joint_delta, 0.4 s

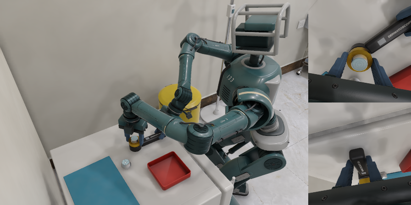R joints 116 -19 -109 83 -97 51 -108, 409 249 24, 45 37 -81, -64 77 0, 30. L joints 111 53 -107 87 -78 91 -70, 503 326 47, 0 0 -100, -98 20 0, 53. Torso joints 253. Base. Camera 242 1095 892, 17 -76 -62, -98 -19 -3

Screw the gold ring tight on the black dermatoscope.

R500500500500500500499486 L496500506500497503567489 B500500500
